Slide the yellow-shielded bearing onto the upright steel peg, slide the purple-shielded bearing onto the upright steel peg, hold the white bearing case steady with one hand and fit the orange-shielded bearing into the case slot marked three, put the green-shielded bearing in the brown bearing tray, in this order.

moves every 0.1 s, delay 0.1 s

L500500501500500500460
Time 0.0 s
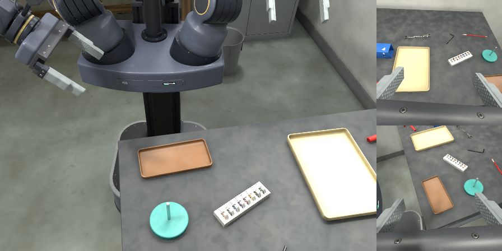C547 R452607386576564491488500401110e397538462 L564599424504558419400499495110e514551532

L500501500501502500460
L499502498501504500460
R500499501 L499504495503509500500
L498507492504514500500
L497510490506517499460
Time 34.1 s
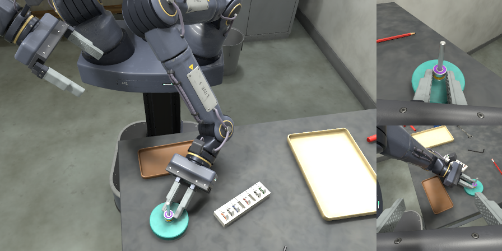C547 R452607386576564491488500401110e397538462 L491675343454540421414500551021e481586412

hold
hold
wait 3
R507506495499498501460 L503495505
R515514489498495503460 L506490510
R524523481496492505460 L509482514502501499500
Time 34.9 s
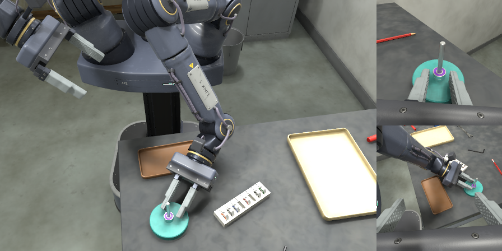C547 R455610383576565492491499400110e399538458 L492673345454540421414500551031e482584413

R529528476495489506500 L511476515504503497500
R531531473495489507500 L513471511507506493500
R532532473495489507460 L515471505510509490500
R532532473494489506473 L521475500512510489500
R532532472494488506500 L527483497513510488500e513484504
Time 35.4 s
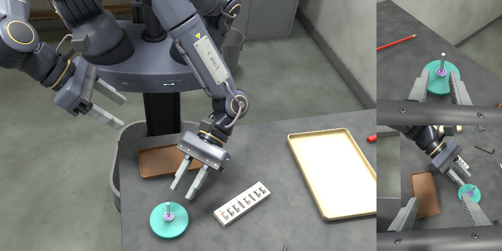C547 R470626369568573501512490401055e411546435 L499660349451557434421503561031e486569420

R532531473494489507500 L531493495512510488500e512497495
R532532474494489507500 L531500493512510489500e512507488
R532533474494489507500 L531509492513510489500
R531533474495489506500 L528516492513510488500
R531534474495489506500 L524522494512510488500
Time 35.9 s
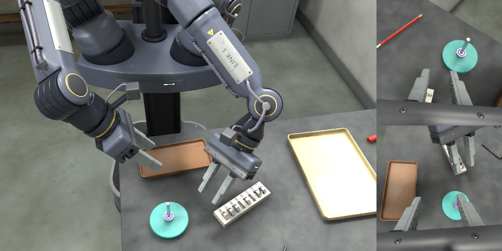C547 R487644355558581507534484407055e427561417 L515661345456579458434503575031e492572414

R531535476494488507500 L518525495511509489500
R530536479494488507500 L512521497508507492500
R529536483494489506500 L507514499505504495500
R523531488495492505500 L503506501503502497500
R517523493496494504500
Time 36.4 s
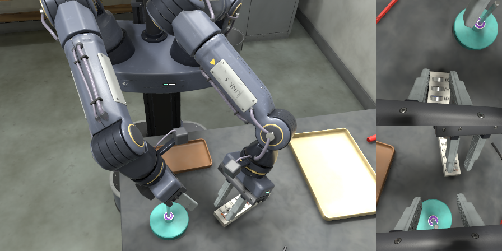C547 R503662345546588510554481418055e445584406 L521671343463589474442500582031e494582408

R508511497 L499499501
R502503500499499500500
hold
hold
hold
hold
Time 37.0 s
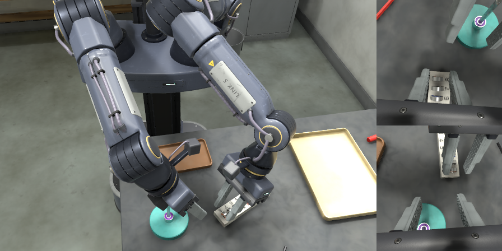C547 R505666344545589510557481420055e447588405 L521671343463589474442500582031e494582408

hold
hold
R499498502 L499498500
hold
L499499501
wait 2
L500500501
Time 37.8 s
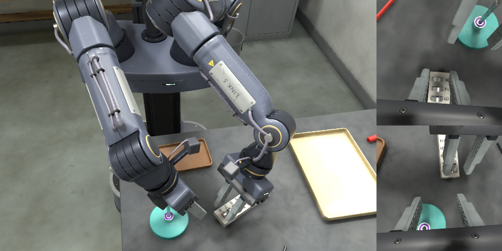C547 R505665344545589510557481420055e447587405 L521671343463589474442500582031e494582408

L500502501
L500506501
L500508501
L500509501499499500500
L499509501
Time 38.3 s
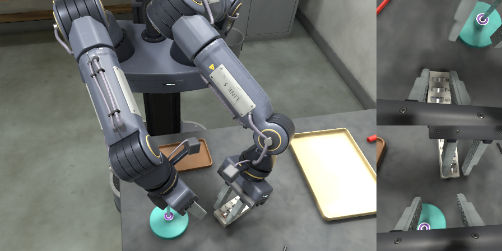C547 R505665344545589510557481420055e447587405 L521674343463589474442500581031e494583407

L499507501
L500504501
L500501501
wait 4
L499500501500500500469
hold
hold
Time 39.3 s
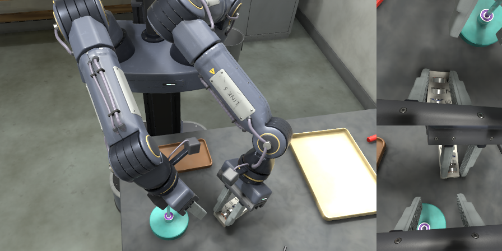C547 R505665344545589510557481420055e447587405 L521677343463589473442501581031e495584406

hold
hold
hold
L500498500
L500495500
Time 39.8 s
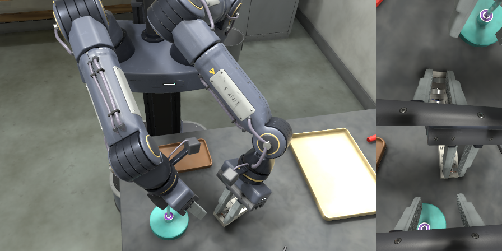C547 R505665344545589510557481420055e447587405 L521677343463589473442500581021e495584406

L500488501e498497502
L500482502e497495503
R502500500 L504481505
R508504499 L513486510
R516509498 L521492515
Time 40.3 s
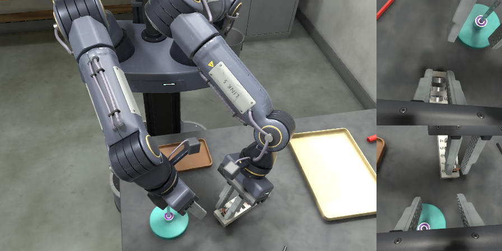C547 R505666343545589510557481420055e448589405 L523670344463589473442501581021e494581408

R525515497 L527497519
R527517498 L528499521
R523518501500500500500 L527500521
R516515503 L521502517
R512514505 L513506511
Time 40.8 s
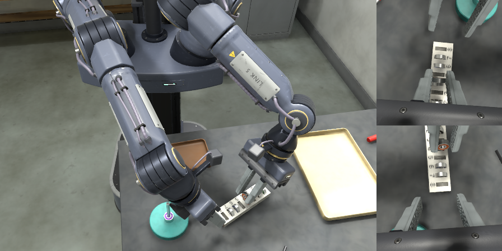C547 R517674342544589510557481420055e456604404 L536669353463589473442501581021e502577407

R509511505 L505508505
R506508504 L501507502e501509495
R502503503 L500504501
R500501502
L499500501
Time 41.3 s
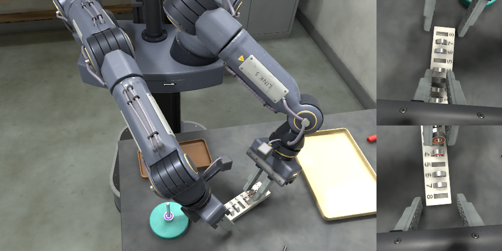C547 R521679344544589510557481420055e458607405 L539673355463589473442500581021e503580406

hold
hold
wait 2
R498499502
hold
hold
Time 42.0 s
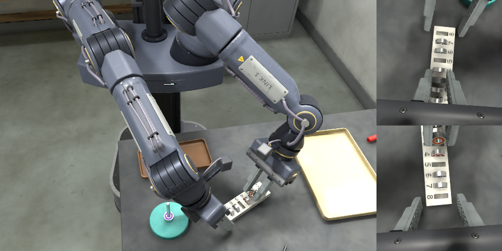C547 R521679344544589510557481420055e458607405 L539673355463589473442500581021e503580406

hold
R499499502500500500481
hold
hold
hold
hold
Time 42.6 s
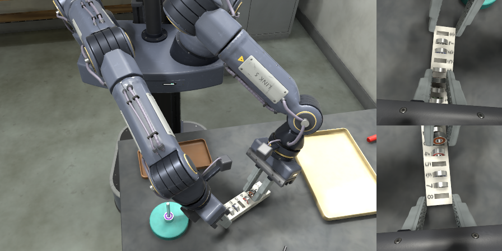C547 R521679344544589510557481420040e458606405 L539673355463589473442500581021e503580406

hold
hold
hold
L499499501501501500500
hold
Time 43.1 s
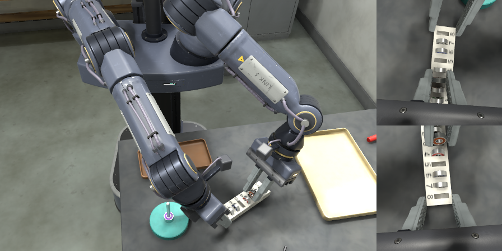C547 R521678344544589511557481420040e458607405 L538673355463589474442500582021e503580406

L499501501
L499502501500500499500
L499503501
L499503501
L499503501
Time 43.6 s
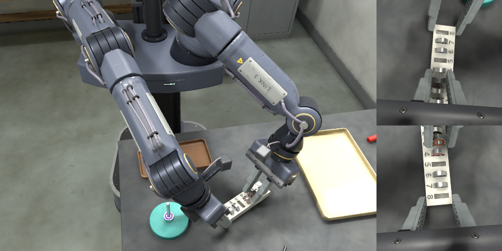C547 R521679344544589511557481420040e458607405 L538674355464590474442500582021e502581405

hold
hold
hold
L500501501
L500503501
L499504501
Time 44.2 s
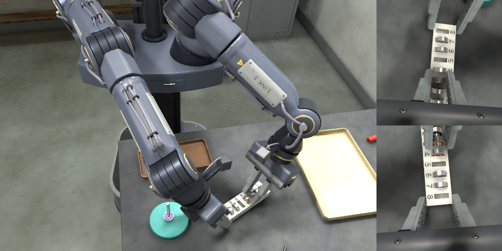C547 R521679344544589511557481420040e458607405 L538676355464590474442500582021e503581405

L499504501
hold
hold
L499501501500500500510
hold
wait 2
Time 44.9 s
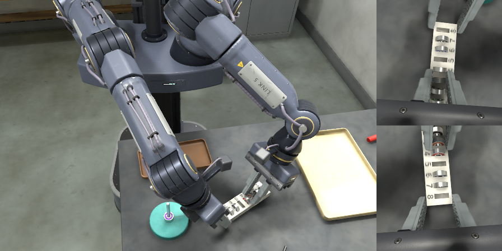C547 R521679344544589511556482420040e458607405 L538676355464589474442500582021e503582405

hold
hold
hold
hold
L499496501
L499492501
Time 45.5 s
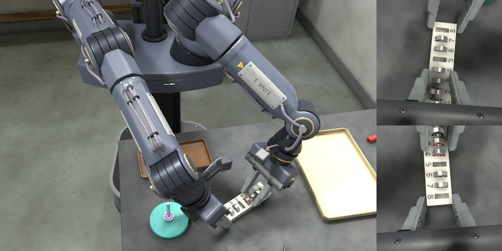C547 R521679344544589510556481420040e458607405 L538677355464589474442500582031e503582405

L500485501
L502482503
L513487511502500497500
L522495517504500495500e502502499
L518500514503500496500
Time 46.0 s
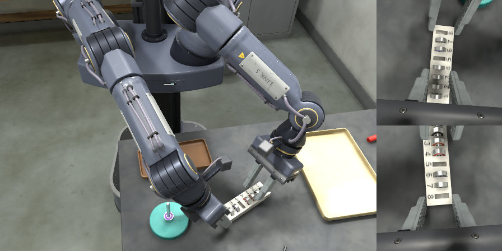C547 R521679344544589510557481420040e458607405 L542671358466591476442500582031e503578406

hold
hold
hold
hold
L500500501
L500502501
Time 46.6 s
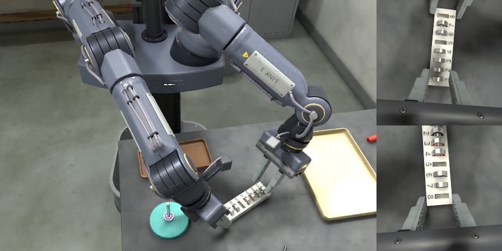C547 R521679344544589510557481420040e458607405 L545671360468592477442500582031e504579406

L500506501
L499508500
L499509500
L499509500500501500500
L500507500
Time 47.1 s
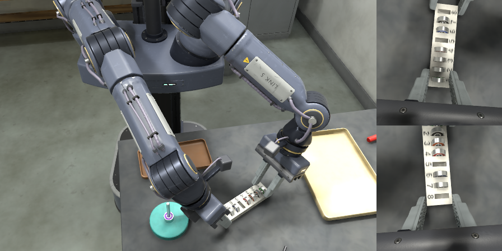C547 R521679344544589510557481420040e458607405 L545675360468592478443500582031e504581405

L500504500
hold
hold
hold
R499498501500500500514 L499499502500500499469
hold
